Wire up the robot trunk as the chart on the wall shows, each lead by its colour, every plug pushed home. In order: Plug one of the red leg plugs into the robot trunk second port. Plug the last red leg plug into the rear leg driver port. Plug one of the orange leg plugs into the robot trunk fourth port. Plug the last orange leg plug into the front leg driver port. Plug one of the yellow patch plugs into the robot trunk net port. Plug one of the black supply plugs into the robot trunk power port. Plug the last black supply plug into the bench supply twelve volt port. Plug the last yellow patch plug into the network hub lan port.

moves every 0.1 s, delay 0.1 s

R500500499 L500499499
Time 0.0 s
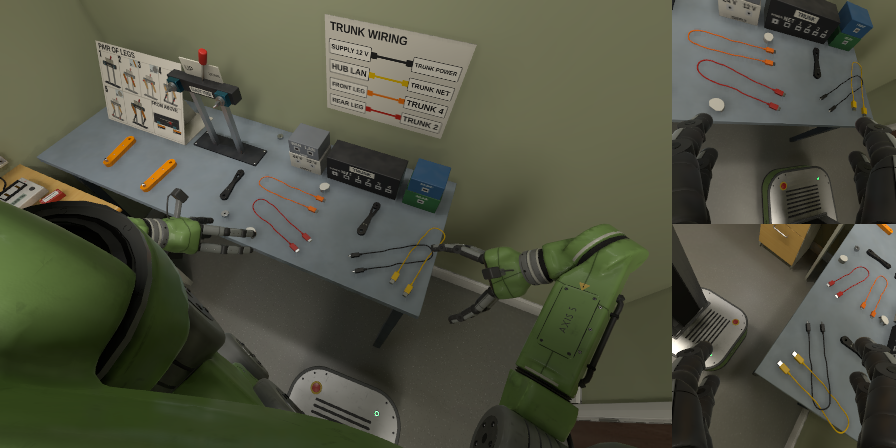C557 R564646307439578515484470594126t518426647i518574647m482574647r482426647e560615235 L440646335552573544583467455126t518574647i518426647m482426647r482574647e463620259

hold
R502501499501500499500 L500500499
R505503499501499497500
R509505499501499494500
R513507500502498491500
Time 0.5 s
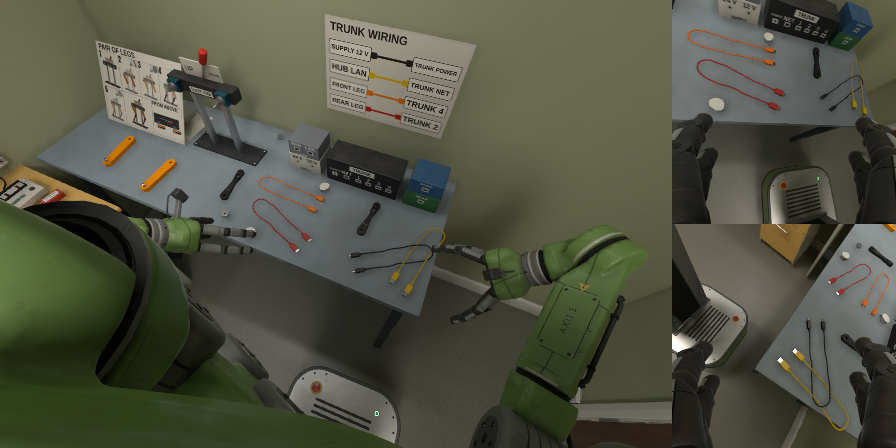C557 R565647307441579515483469594126t518426647i518574647m482574647r482426647e560615235 L440646335552573543583467455126t518574647i518426647m482426647r482574647e463620259

R517509500503497489500
R521511500503497487500
R526511500504496485500e499501499
R531511500504496482500e499500499
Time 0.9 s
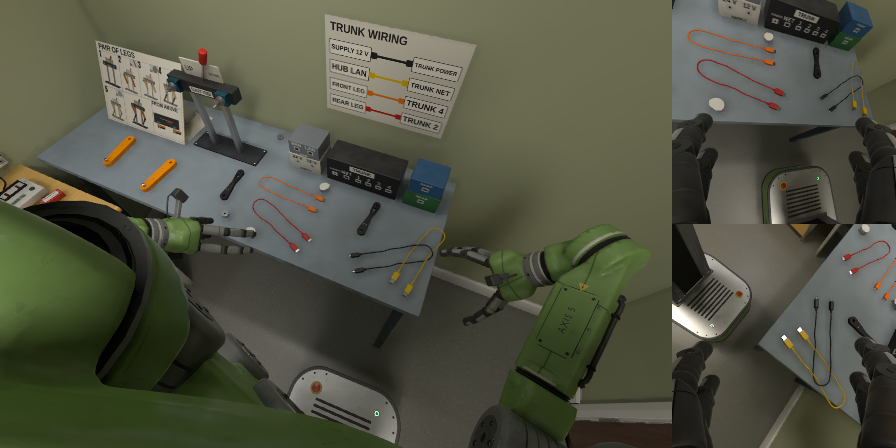C557 R573651307454587516474469592126t518426647i518574647m482574647r482426647e560616235 L440646335552573543583467455126t518574647i518426647m482426647r482574647e463620259

R536511501504495480500e499500499
R540509502504494477500e499502499
R545506502504494475500e499501499
R549502502504493473500
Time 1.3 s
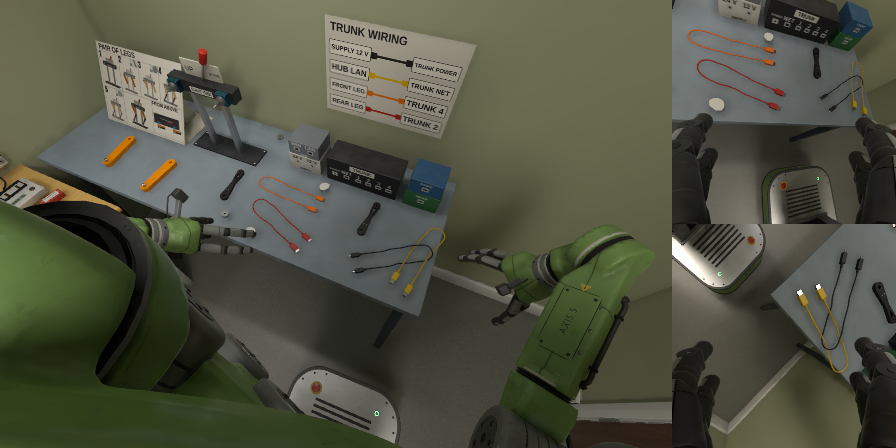C557 R589656308479596519458474587126t518426647i518574647m482574647r482426647e560616235 L440646335552573544583467456126t518574647i518426647m482426647r482574647e463620259

R553497503504492471500
R556490504504492468500e498504498
R559484504503491466500e498502497
R560476505503491464500e498502497
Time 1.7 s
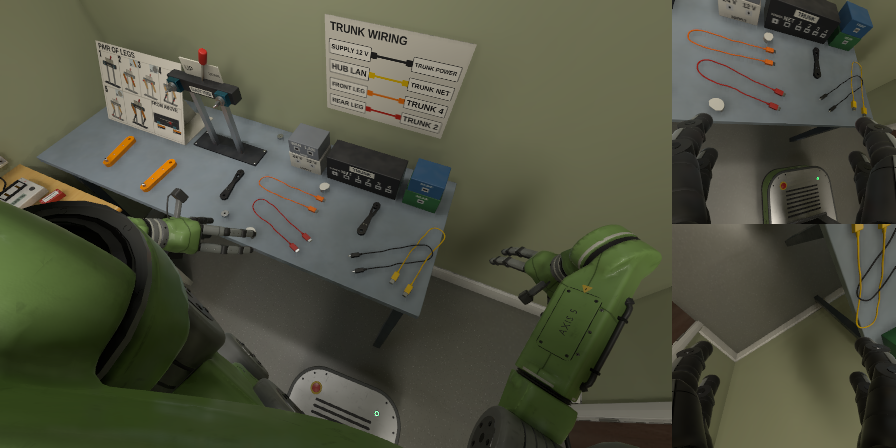C557 R612654310517596524441490580126t518426647i518574647m482574647r482426647e560617235 L440646335552573543583467455126t518574647i518426647m482426647r482574647e463620259

R559467505502490463500
R557458505501490461500
R554449506500490459500
R548441507499490458500e498504497
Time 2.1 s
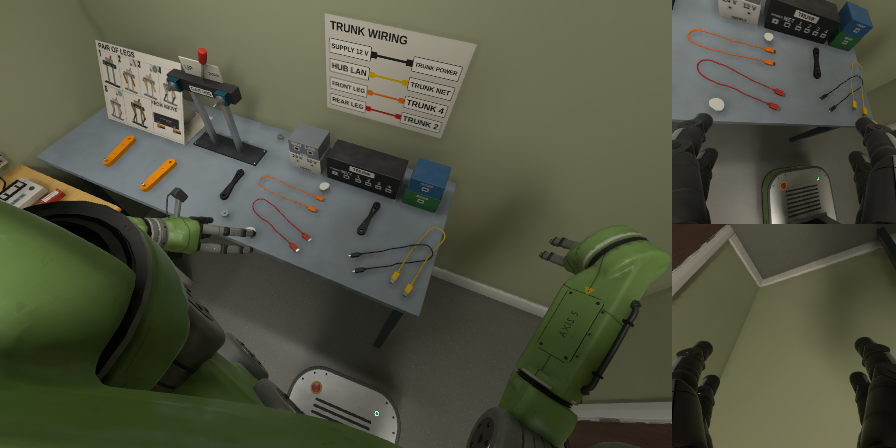C557 R638639312558576531433522571126t518426647i518574647m482574647r482426647e560618234 L440645335552573544583467456126t518574647i518426647m482426647r482574647e463620259

R540432507498489457500e497502495
R531426507497489456500e497503495
R520421507496490454500
R510417507495491453500
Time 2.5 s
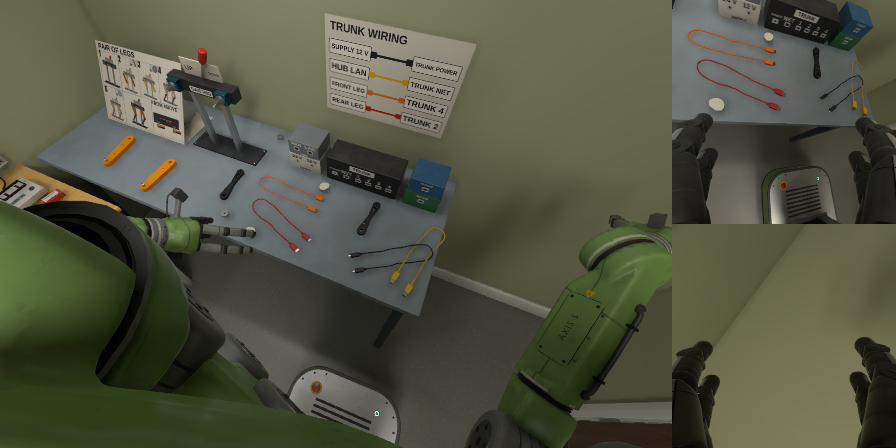C557 R654610316586533540448561560126t518426647i518574647m482574647r482426647e560619234 L440645335552573544583467456126t518574647i518426647m482426647r482574647e463620259

R503418504495493454500e499505496
R504425494496497457500e500503496
R507437483497499460500e501503495
R507451479495499463500e501505494
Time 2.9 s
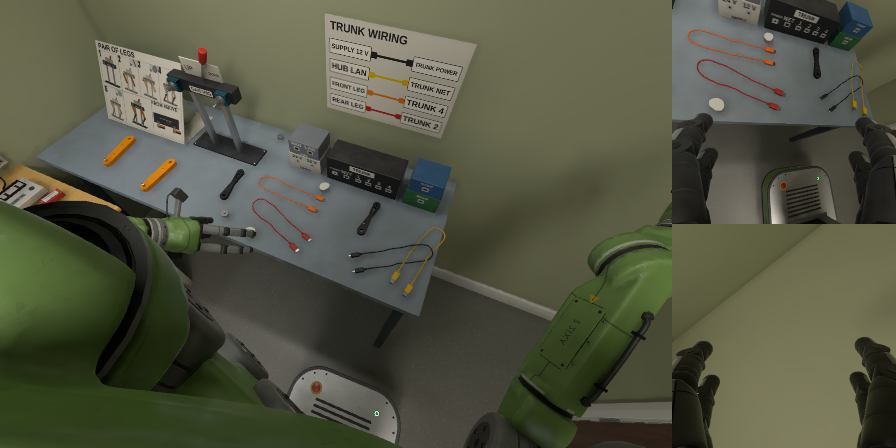C557 R657577316587482546491585551126t518426647i518574647m482574647r482426647e559621233 L440645335552573543583467455126t518574647i518426647m482426647r482574647e463620259

R503466483492498466500e500504495
R498479490488496470500
R495494498483493474500
R492504504480491477500e502505498
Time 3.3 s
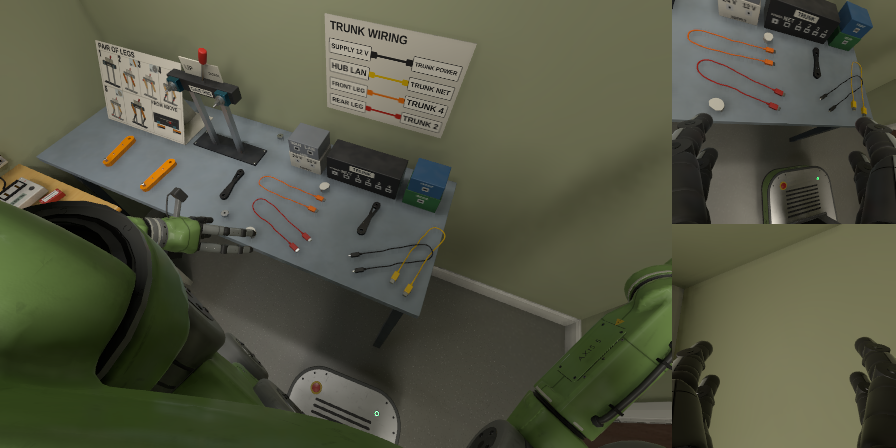C557 R657564311570453554528587539126t518426647i518574647m482574647r482426647e559622231 L440645335552573543583467455126t518574647i518426647m482426647r482574647e463620259

R485505515479487479500e506503501
R474498527480483479500
R466492533481481478500
R463493531482481477500
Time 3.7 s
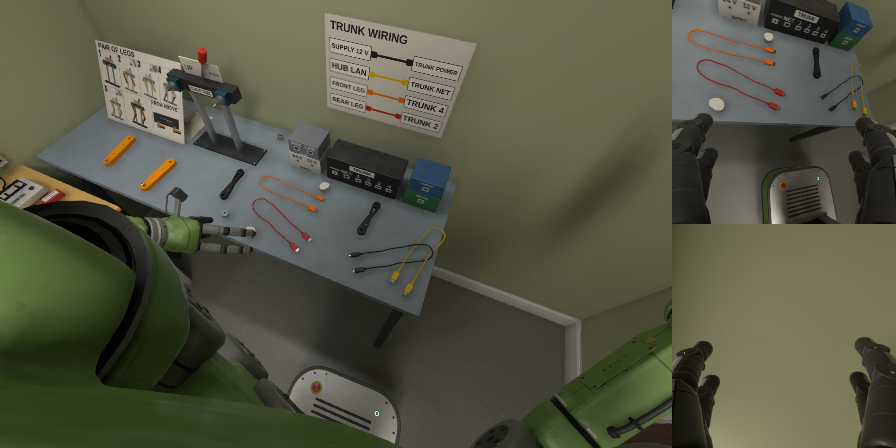C557 R649564320542455578550584522126t518426647i518574647m482574647r482426647e562622231 L440645335552573544583467455126t518574647i518426647m482426647r482574647e463620259

R464499527481481477500
R467506521480482478500
R471511516480484479500
R475515511480486479500
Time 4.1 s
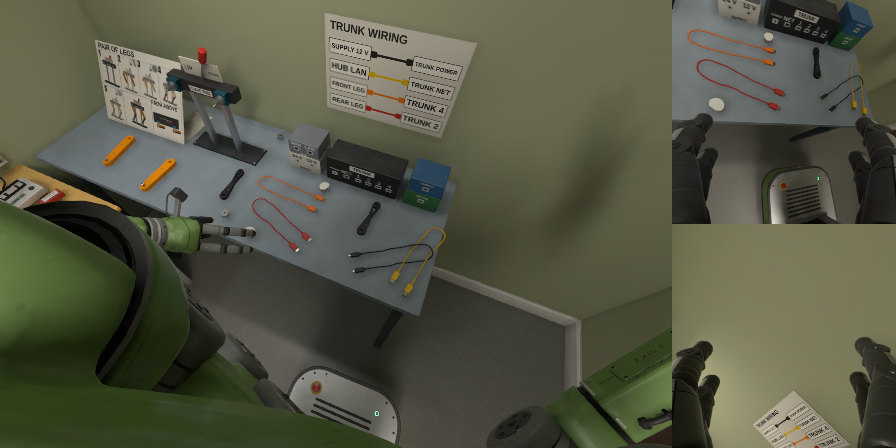C557 R634566331509470595570570516126t518426647i518574647m482574647r482426647e569620235 L440645335552573543583467456126t518574647i518426647m482426647r482574647e462620259

R480518506480488480500
R486521501479489480500
R491522498480490481500
R496522495480492482500
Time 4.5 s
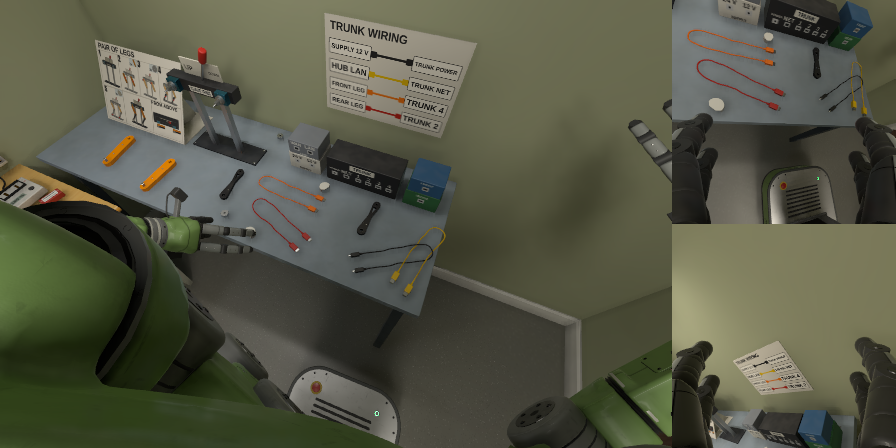C557 R626575334488499599585551511126t518426647i518574647m482574647r482426647e575616238 L440645335552573543583467455126t518574647i518426647m482426647r482574647e462620259

R500523492481494483500
R504521489482495484500
R507519487483496485500
R509517486484497486500
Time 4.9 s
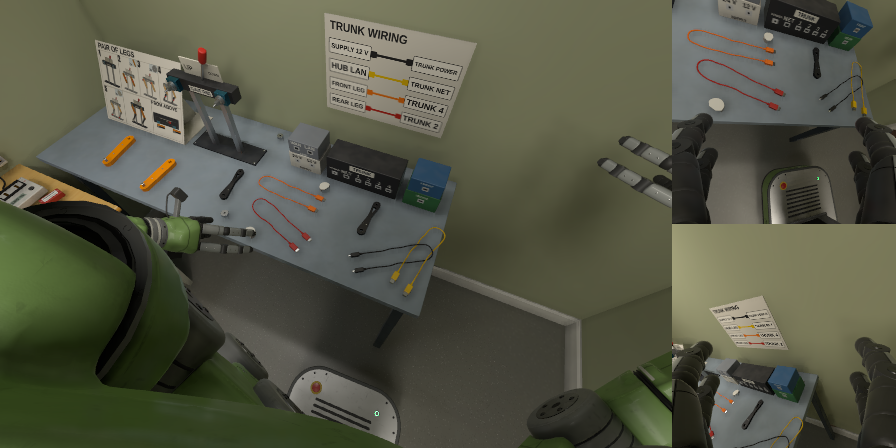C557 R627585330483527595594532507126t518426647i518574647m482574647r482426647e580611240 L440645335552573543583467455126t518574647i518426647m482426647r482574647e462620259

R511514486485497486500
R512513486486498488500
R513511486487499489500
R512508486489500490500
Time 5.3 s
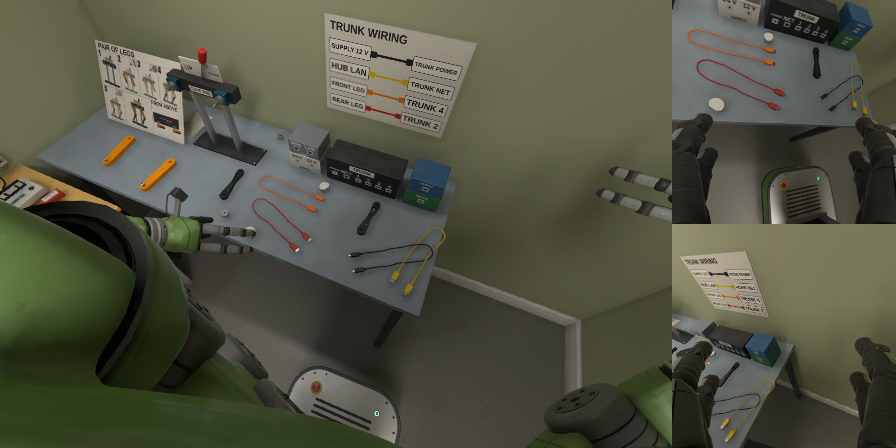C557 R632592325487548587599516506126t518426647i518574647m482574647r482426647e584607241 L440645335552573543583467455126t518574647i518426647m482426647r482574647e462620259

R512506487490500491500
R510505489492500492500
R509503490494500494500
R507503492495500495500
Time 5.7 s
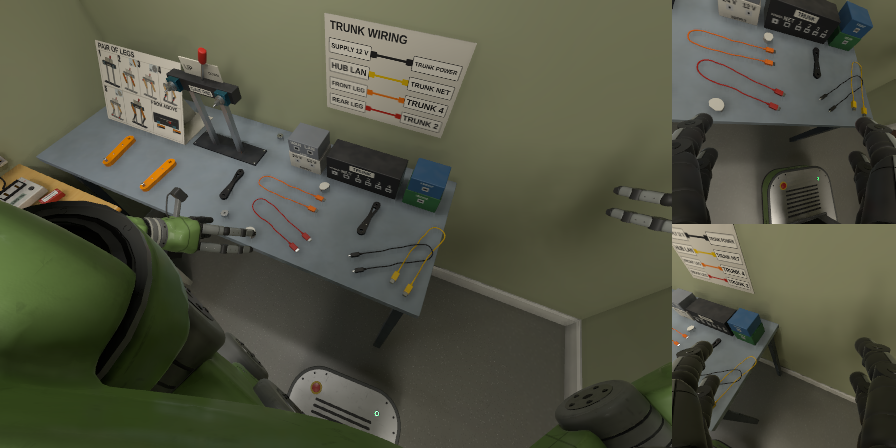C557 R637595320494560580600504505126t518426647i518574647m482574647r482426647e586604242 L440645335552573543583467455126t518574647i518426647m482426647r482574647e462620259

R505501494496500496500
R502500496
Re518520509
Re518521509
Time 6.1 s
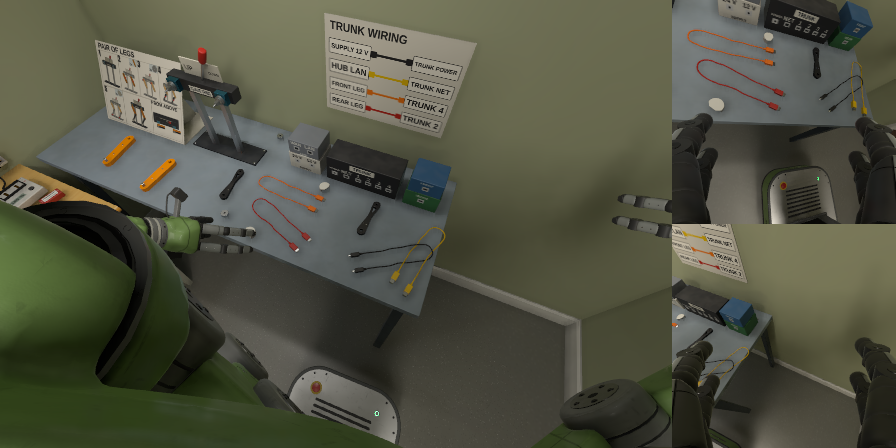C557 R639596318496564577600500505126t518426647i518574647m482574647r482426647e587603242 L440645335552574543583467456126t518574647i518426647m482426647r482574647e462620259

Re518521510
Re518521510
Re518521510
Re518521510
hold
R498498498
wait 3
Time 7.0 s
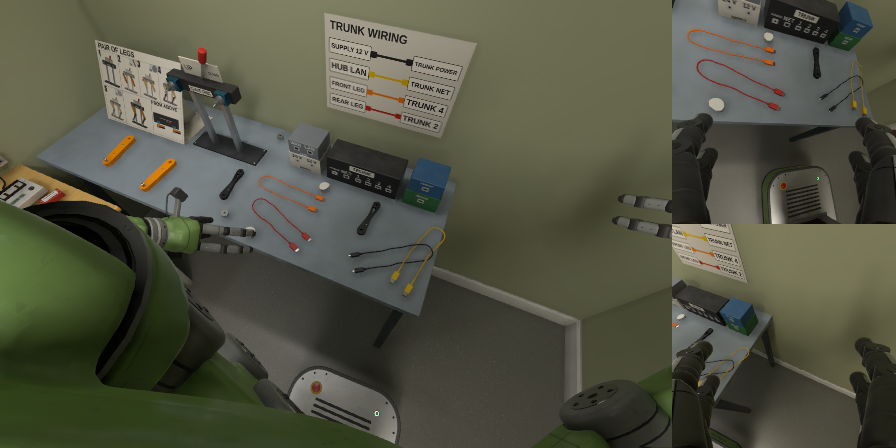C557 R639596318496564577600500505126t518426647i518574647m482574647r482426647e587603242 L440645335552573543583467456126t518574647i518426647m482426647r482574647e462620259

hold
L502500502501502500500
L507500507502506499500
L513501513503511499500
L520500520504516498500
L529500525505521497500
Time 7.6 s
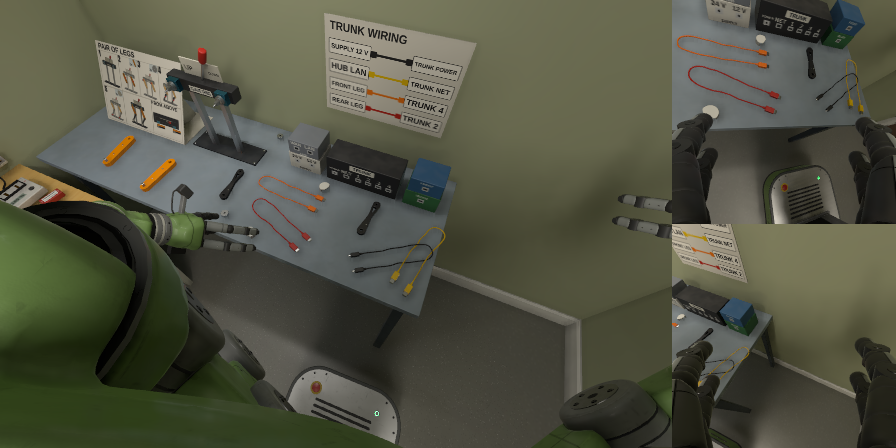C557 R639596318496564577600500505126t518426647i518574647m482574647r482426647e587603242 L443645338556572541579468448126t518574647i518426647m482426647r482574647e460620261

L537498529507525496500
L546496531508529495500
L556492531509531494500
L565488529509533493500
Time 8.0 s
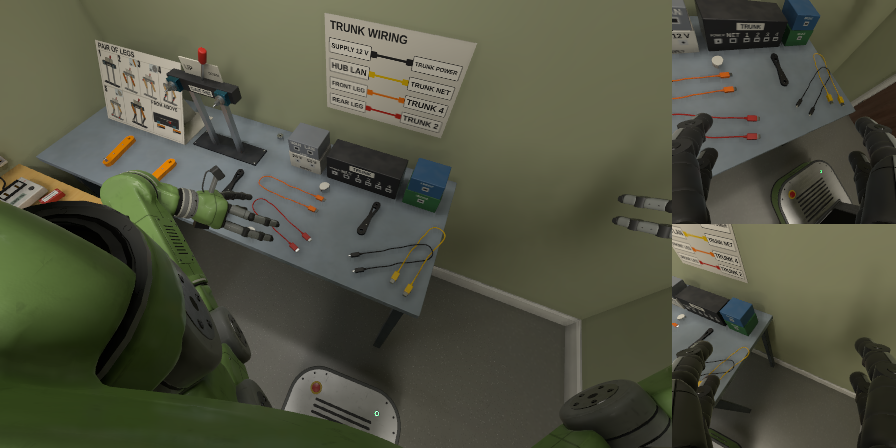C557 R639596318496564577600500505126t518426647i518574647m482574647r482426647e587603242 L458645350571566524555470422126t518574647i518426647m482426647r482574647e454619271

L573483525510535491500
L580479518509535490500
L584475510509534489500
L586472502508533488500
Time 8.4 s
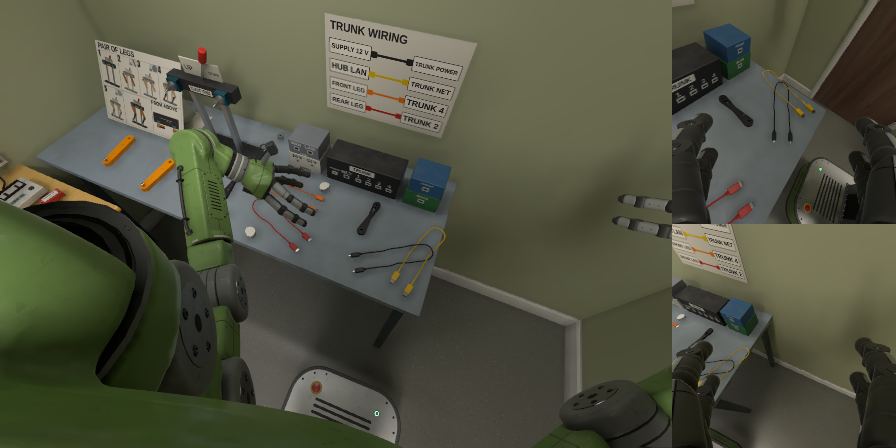C558 R639596318497564577600500505126t518426647i518574647m482574647r482426647e587603242 L488639359582556493507477403126t518574647i518426647m482426647r482574647e454615289

Re500501500 L584470493507531488500e529476537
L579469485506528488500
L571469480505525488500
R499500498499500500500 L562472477503522489500
